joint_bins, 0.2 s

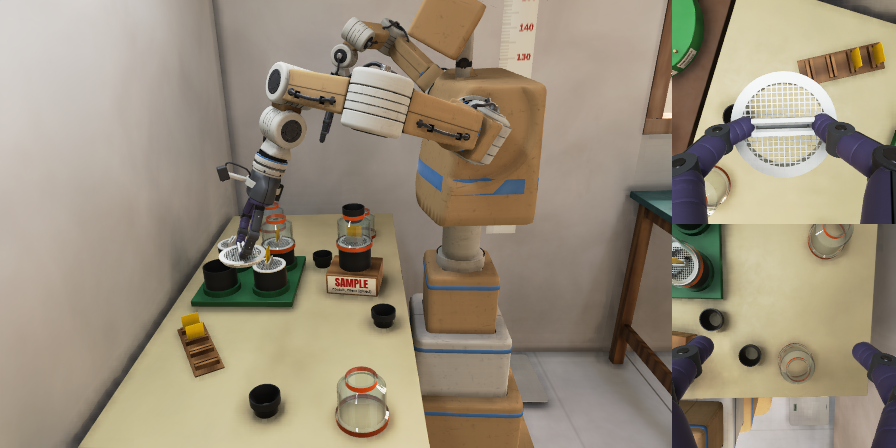R joints 137 44 -106 120 -84 20 -106, 390 -290 1126, 29 -1 -96, 0 -100 1, 107, tips 0 -62 146, 0 61 147. L joints 120 51 -108 104 -84 -4 -107, 469 398 1056, 37 15 -91, 38 -93 0, 41, tips 0 29 146, 0 -29 146. Torso joints 521. Base. Camera 197 1217 1431, 11 -92 -37, -99 -10 -4

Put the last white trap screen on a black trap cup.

128 128 128 128 128 128 128 217 128 128 128 128 128 128 128 128 128 128 128 128 128 54 128 128 128 128 128 128 128 125 127 114
